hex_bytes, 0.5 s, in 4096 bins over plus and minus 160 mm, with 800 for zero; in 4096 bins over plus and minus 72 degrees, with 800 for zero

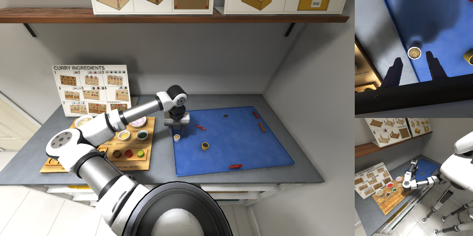R -3 523 380, 0 100 -1, 100 0 1, 48. Base. Head 0 48. Camera 594, 0 74 67, 100 0 0

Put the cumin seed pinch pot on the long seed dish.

7E780696280180E8008FC800800800800800
